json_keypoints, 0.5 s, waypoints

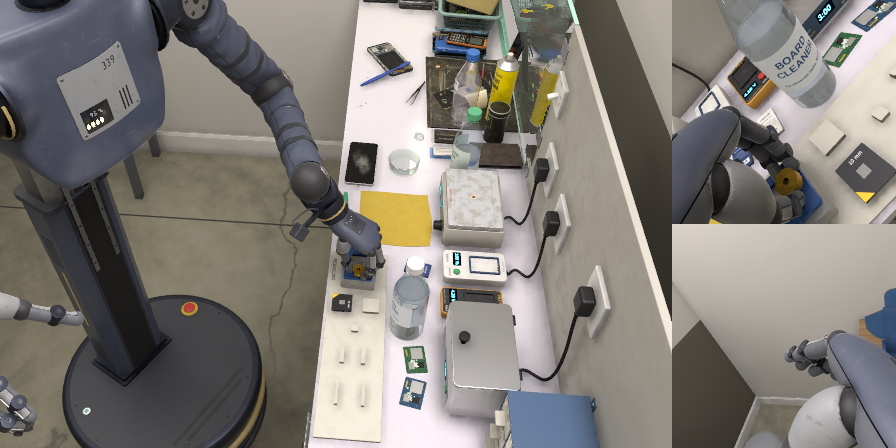R 459 -371 500, 76 36 -54, 45 -89 3, 96, tips 15 -12 123, 21 106 124, 4 106 125, -13 107 122, -28 104 102. L 471 215 56, 0 1 -100, -97 -24 0, 16, tips 16 -31 124, 23 -62 125, 5 -62 125, -9 -40 61, -21 -40 55. Base. Camera 896 -499 1097, -38 56 -74, 83 56 1
{"right": {"points": [368.0, -415.0, 564.5, 433.1, -319.6, 498.0, 485.3, -423.1, 501.8], "thumb": [14.9, -12.0, 123.1], "index": [21.1, 105.6, 124.2], "middle": [3.9, 106.3, 125.3], "ring": [-12.5, 106.7, 121.6], "little": [-28.1, 104.4, 102.2]}, "left": {"points": [471.5, 214.5, 176.1, 453.8, 210.9, 56.2, 488.6, 219.4, 56.1], "thumb": [15.6, -31.1, 124.2], "index": [23.4, -62.2, 125.5], "middle": [5.3, -61.7, 124.9], "ring": [-9.4, -40.3, 60.7], "little": [-21.2, -39.7, 54.8]}, "base": [0.0, 0.0, 0.000]}

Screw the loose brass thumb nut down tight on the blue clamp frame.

{"right": {"points": [368.5, -415.4, 564.2, 433.7, -320.1, 497.7, 485.8, -423.7, 501.5]}, "left": {"points": [471.6, 215.6, 176.4, 463.2, 222.2, 56.4, 478.8, 208.2, 56.4], "thumb": [15.3, -45.7, 119.6], "index": [22.4, -54.2, 122.9], "middle": [6.2, -56.1, 122.3], "ring": [-10.0, -40.8, 57.0], "little": [-20.8, -40.5, 51.4]}, "base": [0.0, 0.1, 0.000]}
